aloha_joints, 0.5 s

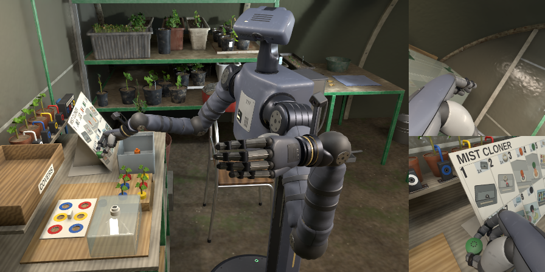R joints 20 31 -16 102 2 -71 97, 634 -325 134, 57 29 -77, 46 -89 0, 12, tips 16 29 124, 15 69 125, 6 45 63, -10 42 56, -22 42 51. L joints 9 39 72 132 73 -79 61, 360 487 529, 86 -49 -13, -50 -79 -36, 96, tips 15 12 123, 21 -106 124, 4 -106 125, -13 -107 122, -28 -104 102. Torso joints 761. Base. Camera 564 1028 828, -25 -87 -43, -96 27 0
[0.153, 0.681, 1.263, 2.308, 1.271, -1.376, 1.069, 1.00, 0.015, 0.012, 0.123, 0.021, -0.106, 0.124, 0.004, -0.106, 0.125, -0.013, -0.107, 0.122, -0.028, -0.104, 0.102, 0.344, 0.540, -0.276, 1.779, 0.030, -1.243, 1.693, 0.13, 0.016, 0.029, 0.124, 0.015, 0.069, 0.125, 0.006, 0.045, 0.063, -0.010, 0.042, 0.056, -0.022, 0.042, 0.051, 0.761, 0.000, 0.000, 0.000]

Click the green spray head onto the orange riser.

[0.153, 0.682, 1.264, 2.309, 1.271, -1.377, 1.070, 1.00, 0.015, 0.012, 0.123, 0.021, -0.106, 0.124, 0.004, -0.106, 0.125, -0.013, -0.107, 0.122, -0.028, -0.104, 0.102, -0.086, 0.828, 0.068, 2.082, 0.342, -1.131, 1.631, 0.00, 0.020, 0.067, 0.105, 0.023, 0.028, 0.104, 0.006, 0.045, 0.062, -0.011, 0.043, 0.056, -0.022, 0.041, 0.051, 0.760, 0.000, 0.000, 0.000]
